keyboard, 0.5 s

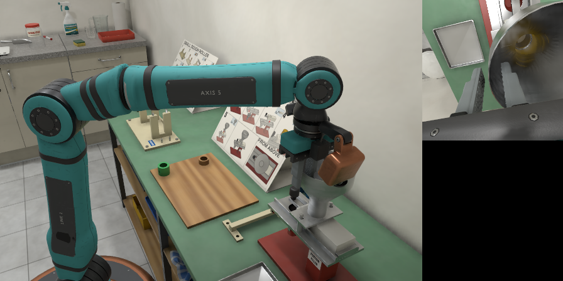R 197 455 609, 1 100 0, 89 -1 46, 24. Camera 755, 0 50 86, 100 1 0

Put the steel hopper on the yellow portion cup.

> a4 r39 s2
